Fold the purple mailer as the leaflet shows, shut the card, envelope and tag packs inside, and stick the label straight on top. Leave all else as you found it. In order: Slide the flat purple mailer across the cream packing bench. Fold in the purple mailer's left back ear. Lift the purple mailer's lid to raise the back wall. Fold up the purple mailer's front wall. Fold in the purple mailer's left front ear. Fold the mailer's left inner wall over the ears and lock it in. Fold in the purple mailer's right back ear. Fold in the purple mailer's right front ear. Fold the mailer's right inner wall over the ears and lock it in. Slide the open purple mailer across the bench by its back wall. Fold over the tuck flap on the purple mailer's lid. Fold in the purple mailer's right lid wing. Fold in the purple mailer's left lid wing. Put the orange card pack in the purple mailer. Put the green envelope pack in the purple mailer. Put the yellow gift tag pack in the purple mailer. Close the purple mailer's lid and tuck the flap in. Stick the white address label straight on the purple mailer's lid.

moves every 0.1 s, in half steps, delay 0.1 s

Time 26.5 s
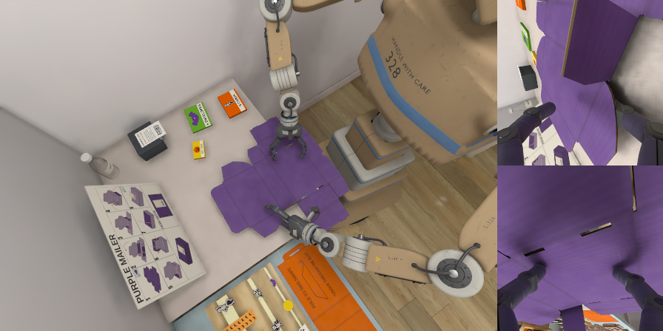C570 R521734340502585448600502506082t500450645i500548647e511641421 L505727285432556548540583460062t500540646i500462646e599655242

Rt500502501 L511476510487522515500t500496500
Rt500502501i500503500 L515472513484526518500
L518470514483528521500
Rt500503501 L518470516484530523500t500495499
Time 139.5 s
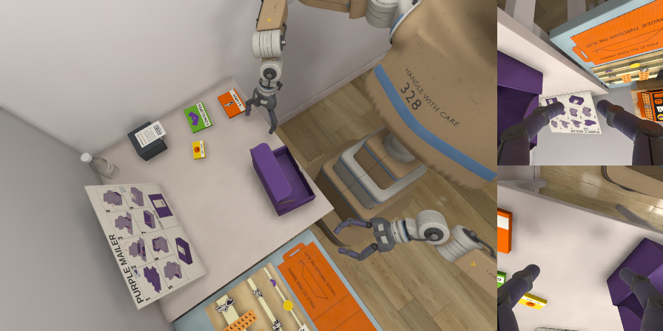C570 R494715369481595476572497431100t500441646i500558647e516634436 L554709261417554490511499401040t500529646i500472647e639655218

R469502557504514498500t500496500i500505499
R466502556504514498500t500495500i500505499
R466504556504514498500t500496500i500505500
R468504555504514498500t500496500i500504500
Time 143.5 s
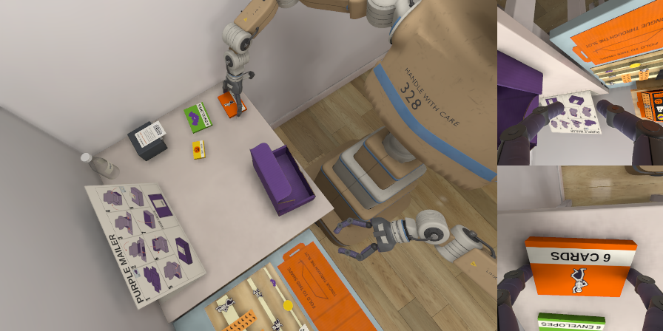C570 R466735403480597489547500411112t500435646i500564647e518638438 L554709261417554490511499401040t500529646i500472647e639655218

Rt500507502
R503498501t500510501i500486501
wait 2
Ri500486502
hold
R504494498
R504472498
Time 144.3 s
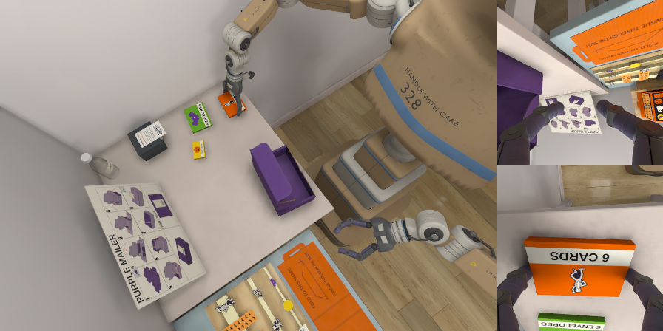C570 R466735403480597489547500412109t500436647i500561647e518638438 L554709261417554490511499401040t500529646i500472647e639655218

R504448498
R510436493500502500500
R518440483502502499500
R535452461502502499500
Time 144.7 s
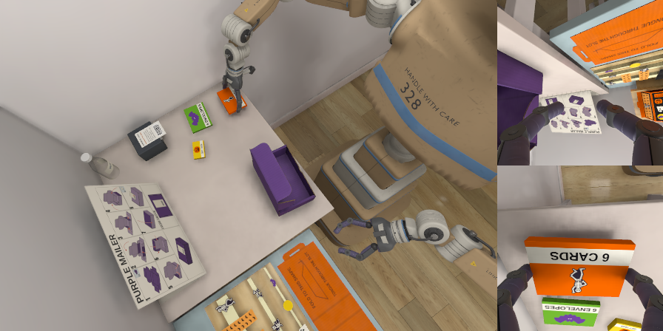C570 R467726402480597489546500411109t500436647i500561647e519635441 L554708261417554490511499401040t500529646i500472647e639655217

R552460442502502499500
R563472428501502497500
R569478421501502497500e478494466
R571482416501502497500e473496457
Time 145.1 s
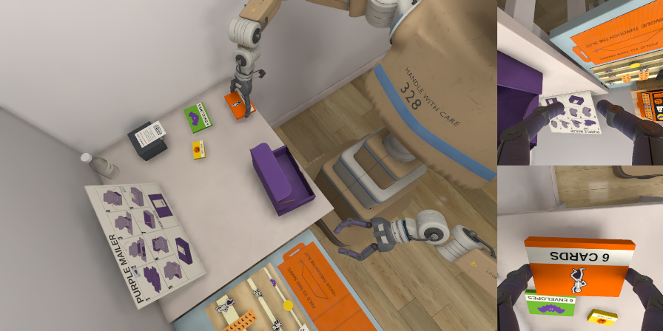C570 R478719390481598491545500410109t500436647i500561647e518633440 L555709261417554490511499401040t500529646i500472647e639655217

R568482415502502499500e470498446
R567484413e468494436
R567486413499502498500e466478423
R567486411499502498500e466468410
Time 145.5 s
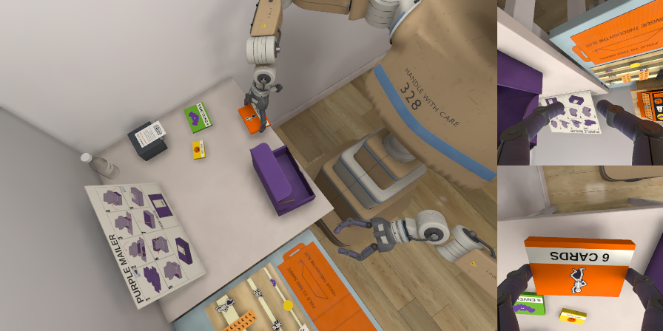C570 R491716372480598492543501410109t500436647i500561647e513632429 L554709261417554490511499401040t500529646i500472647e639655217

R565488412e471464396
R561490409e478460387
R558490411500502500500e489462382
R556490407e499470381 Le498494501
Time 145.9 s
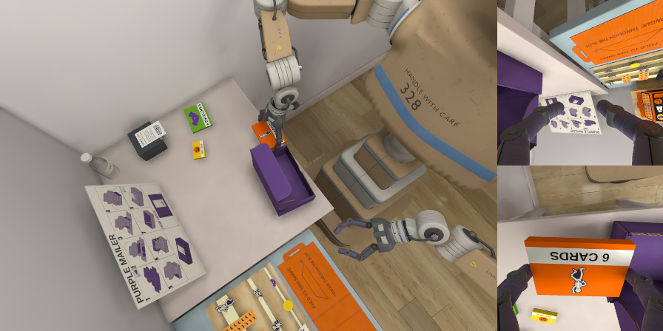C570 R504714353481598492543501410109t500436647i500561647e507625408 L554709261417554490511499401040t500529646i500472647e639655217

R553494406e510484385
R544498406497502499500
R537498401e526498395
R526502400498500501500e535492395
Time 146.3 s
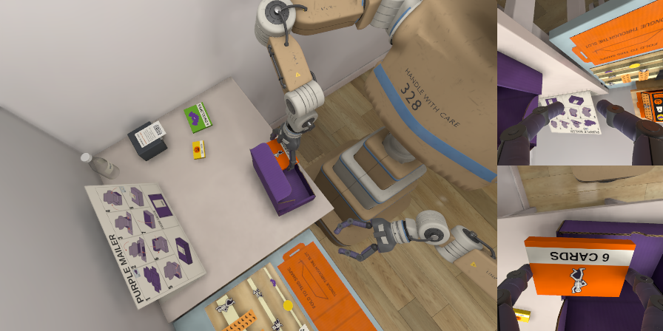C570 R514714333480598492541500409109t500436647i500561647e508621384 L555709261417554490511499401040t500529646i500472647e638655218

R514506403e535498410
R506504438496500502500
hold
hold
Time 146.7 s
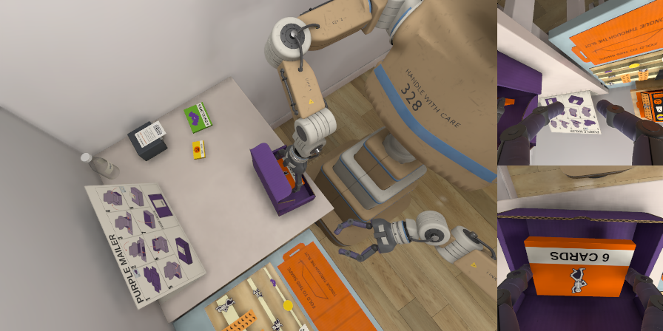C570 R517715316479597491541500409109t500436647i500561647e515620366 L555709261417554490511499401040t500529646i500472647e638655218

hold
R501498502
hold
R496508500
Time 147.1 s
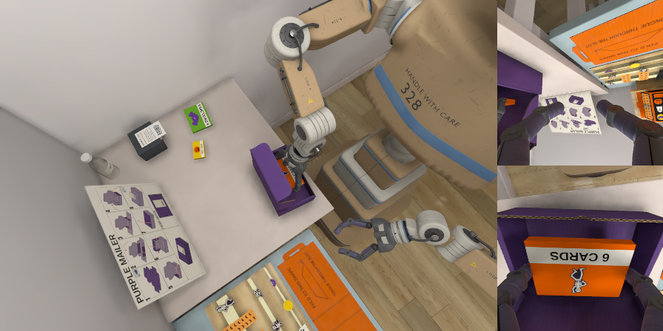C570 R516715317479597490541500409109t500436647i500561647e514621367 L555709261417554490511499401040t500529646i500472647e639655218

R485526496
R482542495
R488552499
R496552502
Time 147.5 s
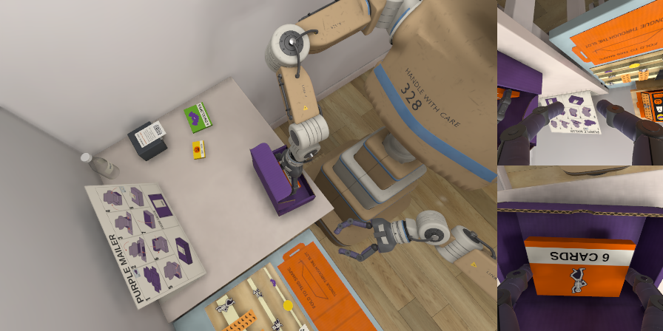C570 R514722315480597491541500409109t500436647i500561647e515625366 L555709261417554490511499401040t500529646i500472647e639655218

R501546502
R502538504
R502530504
R501518502
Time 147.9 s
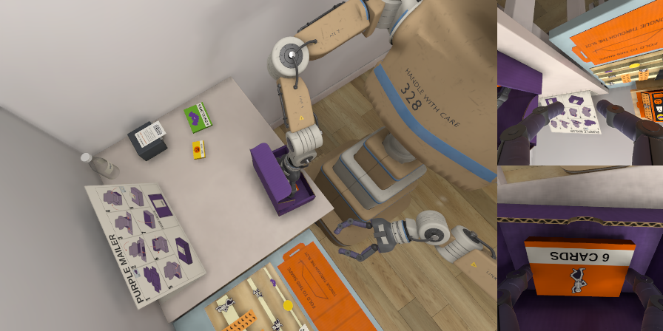C570 R513732316479597491541500409109t500436647i500561647e516632365 L555709261417554490511499401040t500529646i500472647e639655218

R501506502
hold
hold
hold
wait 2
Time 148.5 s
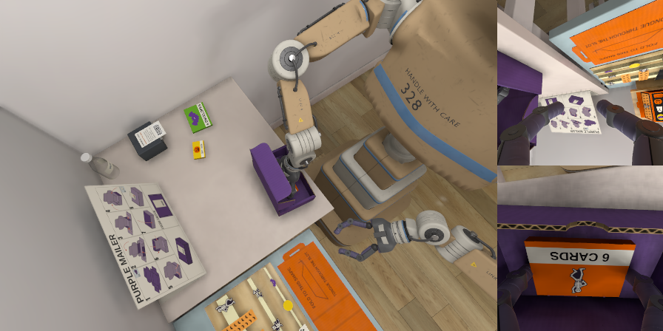C570 R513734316479597490541500409109t500436647i500561647e516634365 L555709261417554490511499401040t500529646i500472647e639655218

R500498504
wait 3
Rt500504501i500493501
Rt500499500i500500501
Rt500498500i500502500
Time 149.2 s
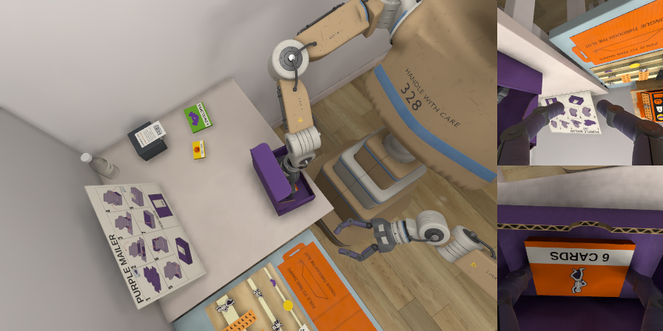C570 R513734316479597490541500409110t500435647i500562647e516634365 L555709261417554490511499401040t500529646i500472647e639655218

Rt500496500i500504500
Rt500494501i500509500
Rt500493500i500509500
hold
